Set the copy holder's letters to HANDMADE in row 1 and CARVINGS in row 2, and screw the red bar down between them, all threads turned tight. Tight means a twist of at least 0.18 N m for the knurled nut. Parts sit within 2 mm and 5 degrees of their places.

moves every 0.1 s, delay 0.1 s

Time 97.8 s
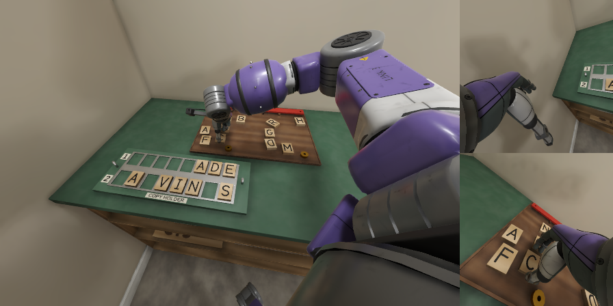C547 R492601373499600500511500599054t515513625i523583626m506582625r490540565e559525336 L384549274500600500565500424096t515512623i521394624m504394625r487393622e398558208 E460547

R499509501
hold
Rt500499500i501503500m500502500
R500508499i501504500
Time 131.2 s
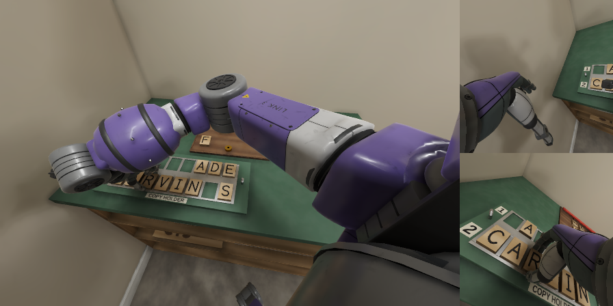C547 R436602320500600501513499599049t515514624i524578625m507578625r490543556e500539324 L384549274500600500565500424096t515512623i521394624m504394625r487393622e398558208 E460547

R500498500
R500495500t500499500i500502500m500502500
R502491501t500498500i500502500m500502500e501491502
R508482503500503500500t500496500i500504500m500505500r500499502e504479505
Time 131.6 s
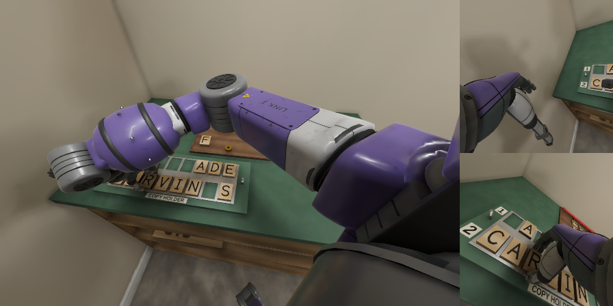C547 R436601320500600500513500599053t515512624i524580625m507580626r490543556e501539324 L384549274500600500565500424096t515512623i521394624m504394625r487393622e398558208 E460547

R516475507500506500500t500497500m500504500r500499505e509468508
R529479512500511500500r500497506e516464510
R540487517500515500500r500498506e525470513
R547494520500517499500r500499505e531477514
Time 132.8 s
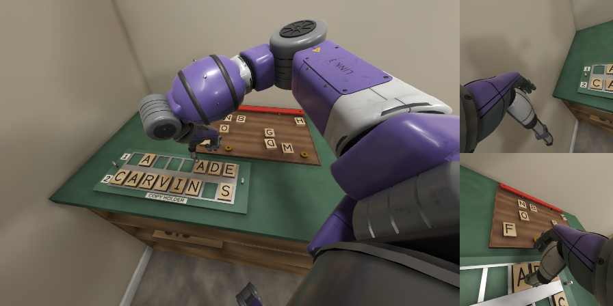C547 R484591340499600500568500573061t515509624i524584625m507584626r490540566e536521337 L384549274500600500565500424096t515512623i521394624m504394625r487393622e398558208 E460547

R548499520500518499500e540500498
R549501520500518499500
R549499521500519500500
R549501520500518500500
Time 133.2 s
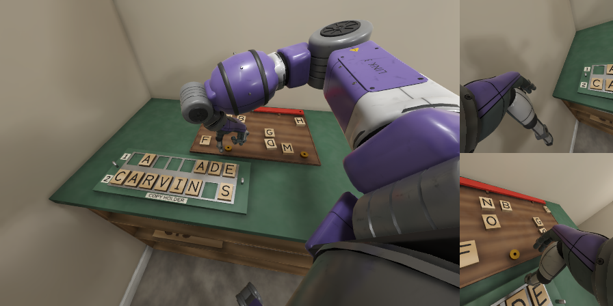C547 R508592350500600500587500550061t515509624i524584625m507584626r490540566e559523336 L384550274500600500565500424096t515512623i521394624m504394625r487393622e398558207 E460547

R549500521500518500500
R549504521500518499500
R548509520500518499500e530504489
R544513518500516500500e524503490
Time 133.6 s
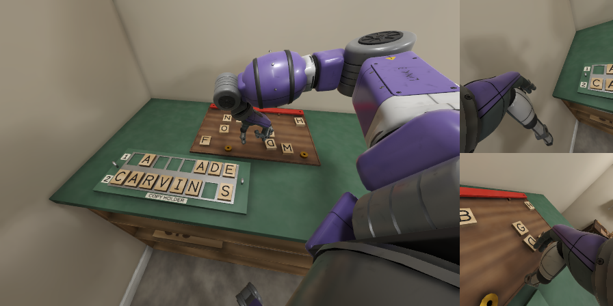C547 R529593359500600500597500525061t515509624i524584625m507584626r490540566e573525331 L384550274500600500565500424096t515512623i521394624m504394625r487393622e398558208 E460547

R537516515501514500500
R524512510501509499500
R513508505500504499500
R504503502500501500500
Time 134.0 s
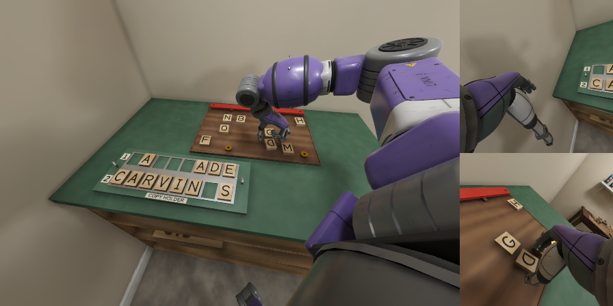C547 R542598364500600500600500508061t515509624i524584625m507584626r490540566e578526329 L384549274500600500565500424096t515512623i521394624m504394625r487393622e398558208 E460547

hold
hold
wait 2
R500502500t500505500i500495500m500495500
R500505501500501500500
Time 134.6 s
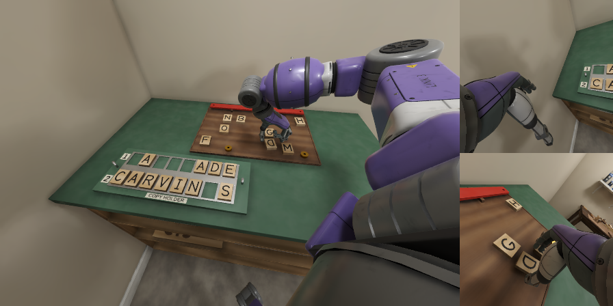C547 R543599365500600500600500507061t515509624i524584625m507584626r490540566e579526329 L384549274500600500565500424096t515512623i521394624m504394625r487393622e398558208 E460547

R500510502500502500500t500505500i500495500m500495500
R500513502500503500500t500501500i500499500m500499500
R500512501t500506500i500497500m500497499r500500499
R500508501t500501500i500499500m500498500r499500500
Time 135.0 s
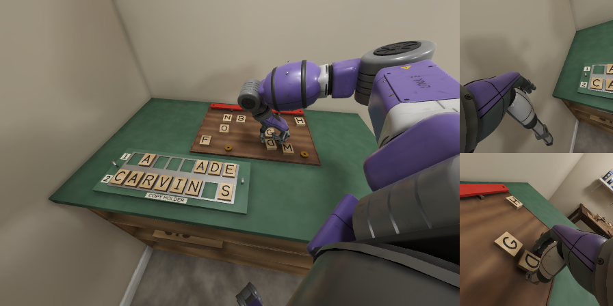C547 R543602365500600500600500505050t515514624i524579625m507579626r490540566e577527330 L384549274500600500565500424096t515512623i521394624m504394625r487393622e398558208 E460547

Rt500504500i500497500m500497500r500500499
Rt500499500i499500500m499500500r500500501
Ri500501500m500501500
Rt500499500i500501500m500501500
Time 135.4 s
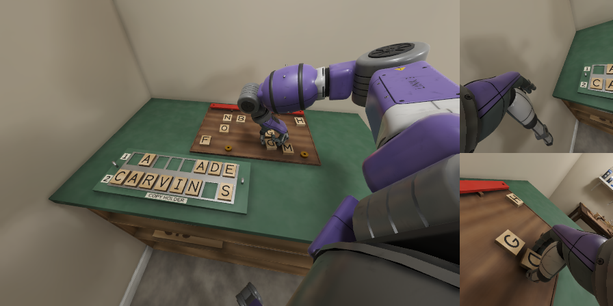C547 R543604366500600500600500504046t515516624i523577625m506577625r490540566e576528330 L384549274500600500565500424096t515512623i521394624m504394625r487393622e398558208 E460547

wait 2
Rt500503500i500497500m500497500
R500500500500499500500t500505500i500495500m500495500
R500500500500498500500t500505500i500495500m500495500
R500500500500497500500t500505500i500495500m500495500
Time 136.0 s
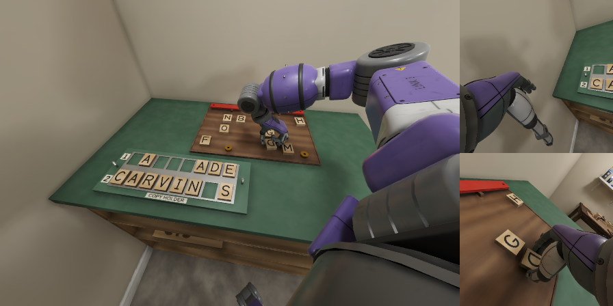C547 R543604366500600500600500505042t515518624i524575625m506575625r490540566e577528330 L384549274500600500565500424096t515512623i521394624m504394625r487393622e398558208 E460547

Rt500499500i500495500m500495500
Rt500503500i500499500m500499500
Rt501512498i499497499m500496499r500500498
Rt502521495i499494498m500494497r500500497
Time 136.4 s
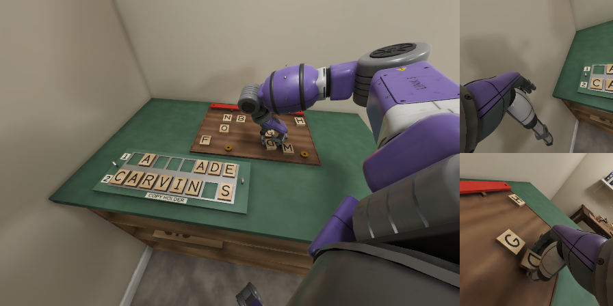C547 R543604366500600500600500507038t515518625i524571626m506571626r490540566e577528330 L384549274500600500565500424096t515512623i521394624m504394625r487393622e398558208 E460547

Rt502521495i499491498m499491497r500500497
R500496500t501521495i499489498m499489497r500500497
R498491500500498500500t501520495r500500497
R492480498500493500500r500500497
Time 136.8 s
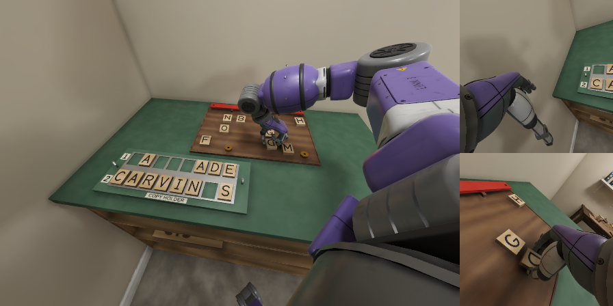C547 R543604366500600500600500507035t515522624i523572625m506572625r490540563e577528330 L384549274500600500565500424096t515512623i521394624m504394625r487393622e398558208 E460547

R485472496500487500500r500500497
R477473493500479499500
R470481491500472499500m500489496r500501497e493491503
R465490490500469499500
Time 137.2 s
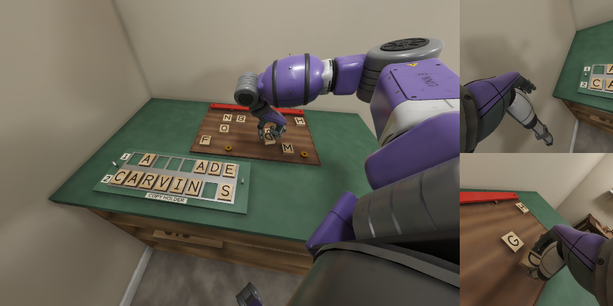C547 R537594364500600500597500525035t515522624i523572625m506572626r490540559e578526329 L384549274500600500565500424096t515512623i521394624m504394625r487393622e398558208 E460547

R465496490500468500500
R465500490500468500500t501520495r500501499
R465500490500468500500
R465500489500468500500e490495504
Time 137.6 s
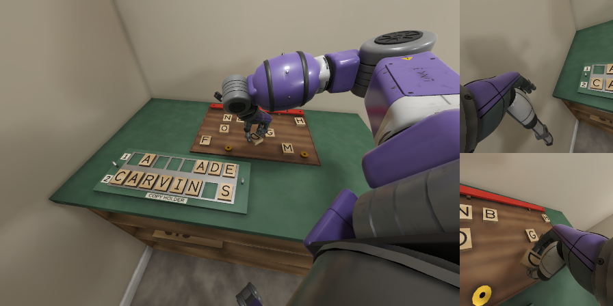C547 R522592360501600501575499566035t515522624i523571625m506571625r490541557e574524331 L384549274500600500565500424096t515512623i521394624m504394625r487393622e398558208 E460547

R465500489500468500500r500501499e491495503
R465500490500468500500e491496503
R466500490500468500500e492498502
R466500490501468500500e494499502
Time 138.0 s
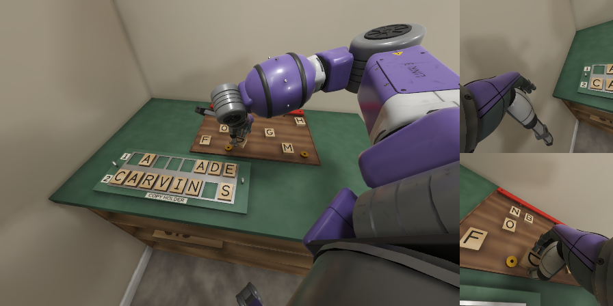C547 R507591355502600502536498593035t515522624i523571625m506571625r490543556e570522333 L384549274500600500565500424096t515512623i521394624m504394625r487393622e398558208 E460547

R465500490501468500500e493499502
R465500490500468500500e492498502
R465500490500468501500e494496502
R465501490500468501500
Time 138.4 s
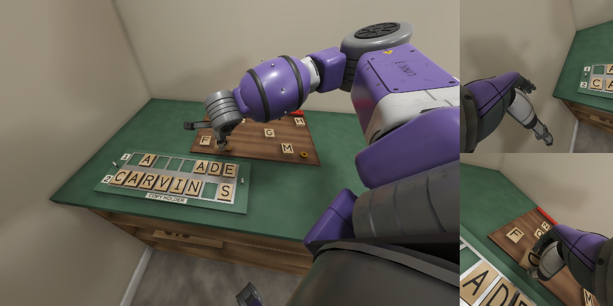C547 R491592350502600503483497599035t515522624i523571625m506571625r490543556e565521334 L384550274500600500565500424096t515512623i521394624m504394625r487393622e398558208 E460547

R466499490500469501500
R465499490501468501500
R466500490501468501500
R465500490500468501500e487494503
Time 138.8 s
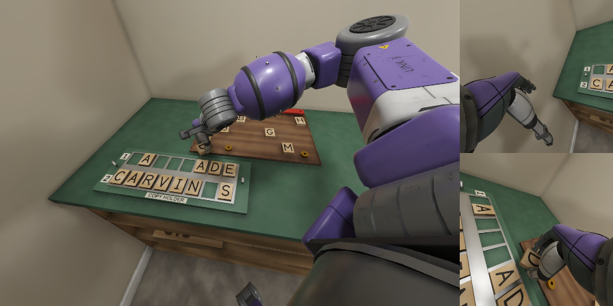C547 R478591346500600504446496584035t515522624i523571625m506571625r490543556e563520334 L385549274500600500565500424096t515512623i521394624m504394625r487393622e398558208 E460547

R465500490500468501500
R465502490500468501500
R467507491500469501500
R469511492500471501500
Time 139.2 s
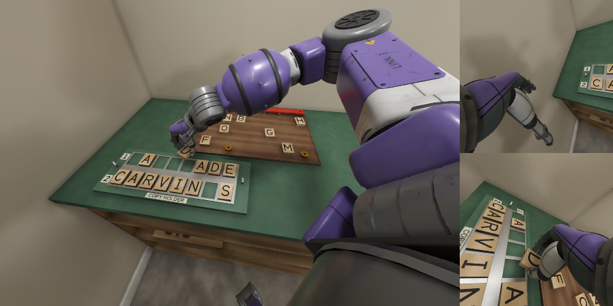C547 R463592341498600505413496550035t515522624i523571625m506571625r490543556e556518336 L385549274500600500565500424096t515512623i521394624m504394625r487393622e398558208 E460547

R475514493500476501500e477504503
R482512495500484501500t500520495e483506502
R491507498500492500500
hold
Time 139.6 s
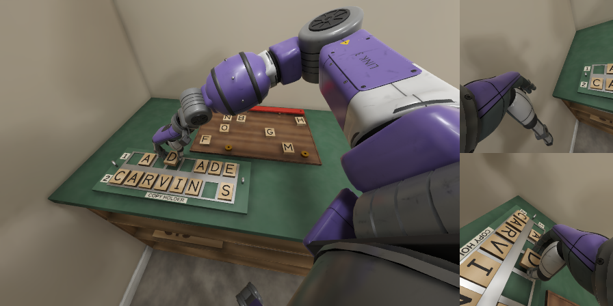C547 R452596338496600504402495517035t515522624i523571625m506571625r490543556e547518337 L385549274500600500565500424096t515512623i521394624m504394625r487393622e398558208 E460547

R500502500
hold
R500500500500500501500
hold
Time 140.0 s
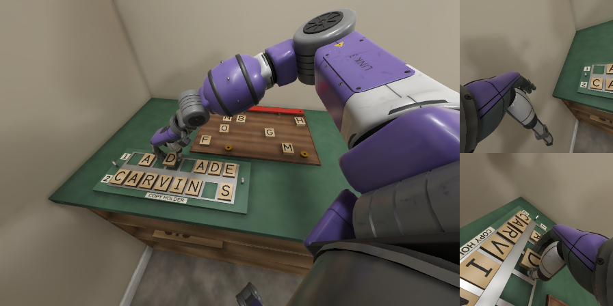C547 R451597338496600503401495514035t514522624i523571625m506571625r490543556e545519337 L385549274500600500565500424096t515512623i521394624m504394625r487393622e398558208 E460547

hold
hold
R502503499500501500500
R504507498500502501500
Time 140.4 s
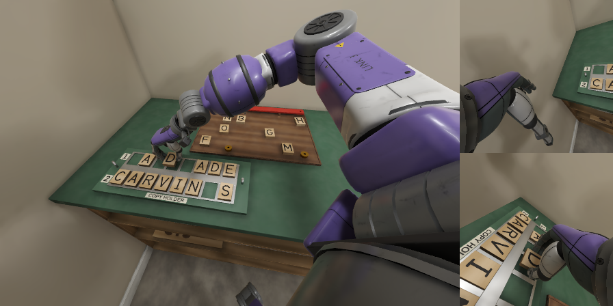C547 R451597338495600503401494514035t514522624i523571625m506571625r490543556e546519337 L384549274500600500565500424096t515512623i521394624m504394625r487393622e398558208 E460547

R503509499
R501508500
R499505501
R500503500
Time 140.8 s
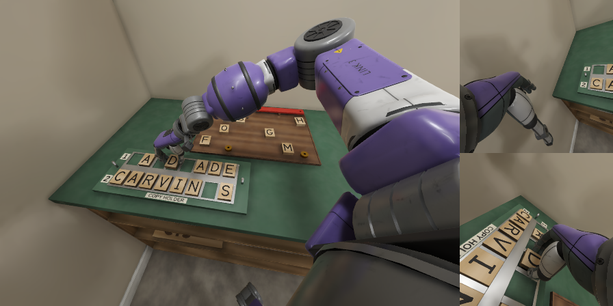C547 R452600338494600504401493516035t514522624i523571625m506571625r490543556e547522337 L384549274500600500565500424096t515512623i521394624m504394625r487393622e398558208 E460547

hold
R501501499
R501501498
R502501498
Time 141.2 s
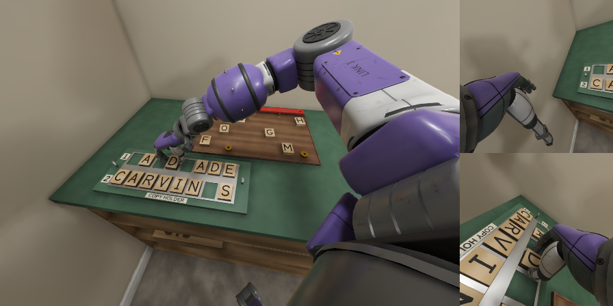C547 R452601337494600504401493516035t514522624i523571625m506571625r490543556e546522337 L384549274500600500565500424096t515512623i521394624m504394625r487393622e398558208 E460547

R501501499499500499500
R500501500498500498500
R499502500497500497500
R498502501497500497500
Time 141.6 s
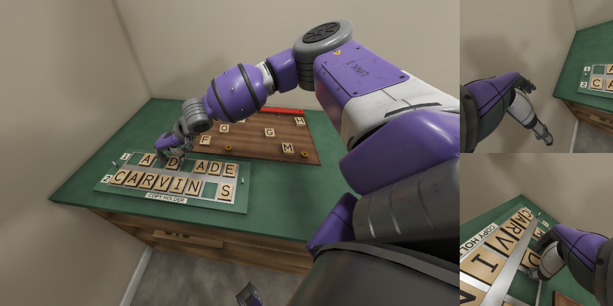C547 R453602337495600502401495516035t514522624i523571625m506572625r490543556e546522337 L385549274500600500565500424096t515512623i521394624m504394625r487393622e398558208 E460547

Re497502500
hold
Re502505500
hold
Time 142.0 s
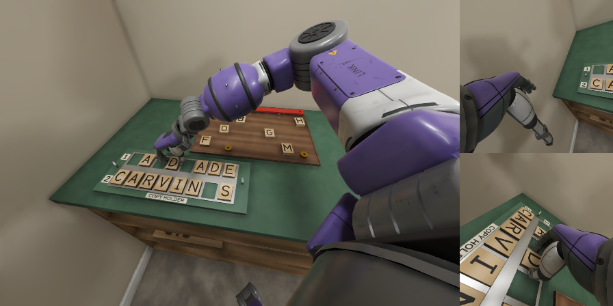C547 R452603337498600499401498516035t514522624i523571625m506571625r490543556e544522337 L384550274500600500565500424096t515512623i521394624m504394625r487393622e398558207 E460547

hold
Rt503520495
Rt502515497i500492499m500492498
Rt501505499i500497499m500497499
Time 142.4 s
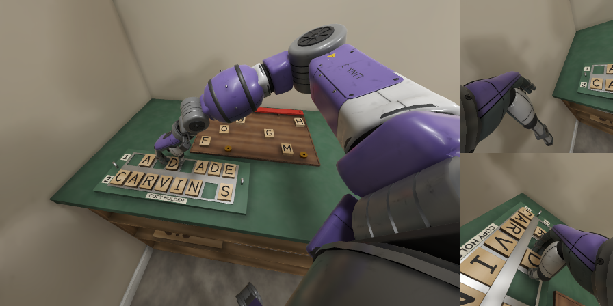C547 R452603337498600500401498516035t514522624i523571625m506571625r490543556e545524337 L384550274500600500565500424096t515512623i521394624m504394625r487393622e398559207 E460547

Rt500499500i500501500m500501500
R500500500t500499500m500501500
R500499500t500498500i500502500m500502500
R501495500500500500500t500498500i500502500m500502500
R503490501500501500500t500495500i500506500m500505500r500499502
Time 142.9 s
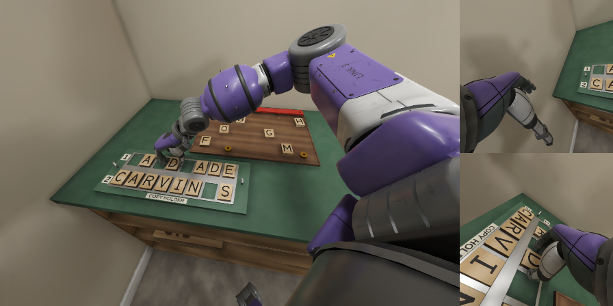C547 R452603337498600500401498516039t514519624i524573626m506574626r490543556e545524337 L384550274500600500565500424096t515512623i521394624m504394625r487393622e398559207 E460547

R510482502500504500500t500490500i500510500m500510500r500499505
R520476504500508500500t501490500i500510500m500510500r500499505
R532479507500512499500t501494500r500499506
R542487508500516499500r500499505
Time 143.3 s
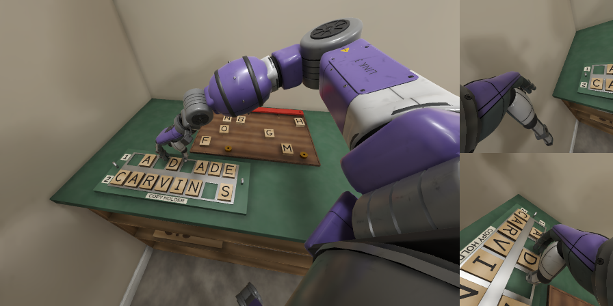C547 R456596338498600500402498522057t514511624i524583626m507583626r490542560e551521337 L384550274500600500565500424096t515512623i521394624m504394625r487393622e398559207 E460547

R547494508500519500500r500499504
R548498509500519500500
R548500509500519499500
R548501509499519499500r500500501
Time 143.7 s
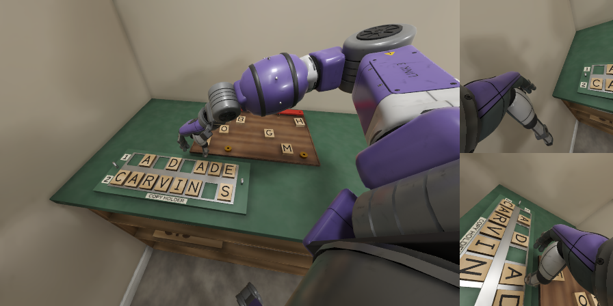C547 R478592343498600500413498549062t515508624i524585626m507585626r490540565e575524331 L384550274500600500565500424096t515512623i521394624m504394625r487393622e398559207 E460547

R547501509499519499500
R549501509500519499500
R548500509500519499500
R548500509500519499500
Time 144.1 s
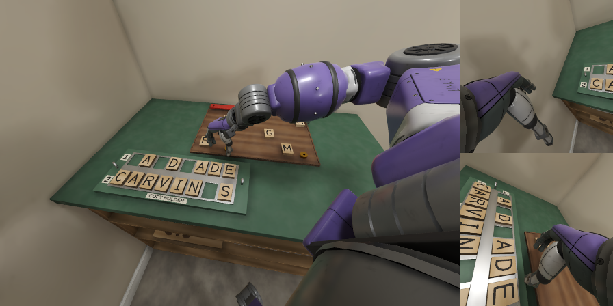C547 R496593346499600500428499569062t515508624i524585626m507585626r490540566e588527323 L384550274500600500565500424096t515512623i521394624m504394625r487393622e398559207 E460547

R547501509500518499500e532514470
R548501509500519499500e530516467
R548500509500519499500e527517467
R547499509500519500500
